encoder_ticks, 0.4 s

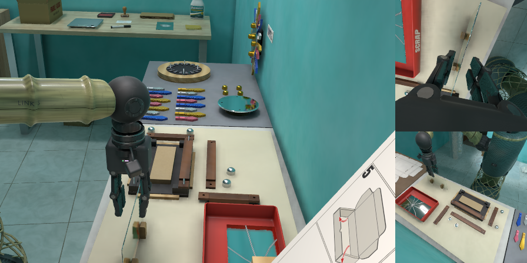R joints 146 47 37 97 -57 -81 -59, 733 -374 159, 1 -1 -100, -100 2 -1, 36. Torso joints 407. Base. Camera 866 -1094 694, 0 89 -45, 100 2 3
3708,2580,2464,3151,1404,1131,1382,36,407,0,0,2048

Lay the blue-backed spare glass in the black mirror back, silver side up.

3694,2584,2464,3170,1394,1153,1396,36,408,0,0,2048
